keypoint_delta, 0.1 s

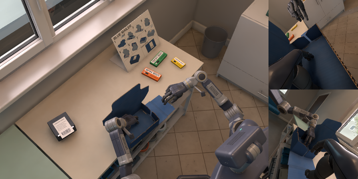R 212 1368 844, -47 86 -22, -78 -52 -36, 53, tips 15 13 124, 24 80 125, 6 81 125, -10 40 66, -22 39 60. L -12 1442 705, 0 100 3, -66 2 -75, 96, tips 15 9 123, 24 -103 125, 6 -103 125, -10 -40 66, -22 -39 59. Base. Camera 1458, 0 83 56, 100 -1 0

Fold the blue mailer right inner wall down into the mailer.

R535546516484496491485479489t500500500m500500500r500501499l501500499 L502514505497497490496506492t502497500i500500500m497493501r500500500l500500500 B500500500
